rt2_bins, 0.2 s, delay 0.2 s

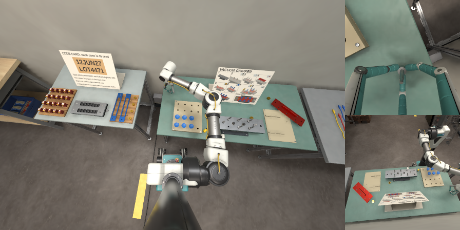R 694 26 30, 0 0 -100, 87 49 0, 15, tips 0 -15 199, 11 6 199, -12 7 199. Base. Camera 102 -3 958, 36 1 -93, 1 -100 0

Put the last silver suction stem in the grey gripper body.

0 109 107 140 128 128 128 255 128 128 128 128 128 128 128 128 128 128 128 128
